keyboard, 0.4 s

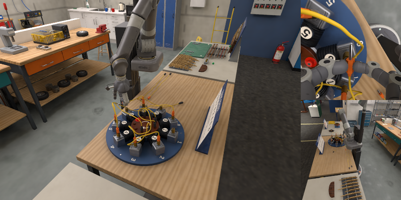R -178 660 957, 0 100 1, -45 0 90, 7, tips 0 -17 158, 30 94 176, 0 13 160, -30 94 176. Base. Camera 1644, 0 56 83, 100 0 0

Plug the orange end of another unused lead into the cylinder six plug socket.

> a6 f22 s2 x7
